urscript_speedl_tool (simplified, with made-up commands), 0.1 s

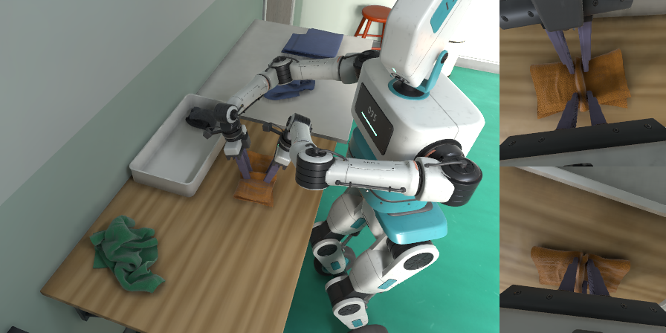R 20 988 966, 29 96 -6, 20 0 98, 23. L 95 988 950, -30 95 7, 21 0 98, 22. Base. Camera 1788, 2 70 71, 100 -3 0

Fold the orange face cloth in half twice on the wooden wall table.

right: speedl(in_tool([0.012, 0.002, 0.004, 0.05, -0.02, -0.02]), a=5)
right: rq_move(229)
left: speedl(in_tool([-0.010, -0.003, -0.004, 0.05, -0.02, 0.02]), a=5)
left: rq_move(231)
set_base([0.000, 0.000, 0.00])
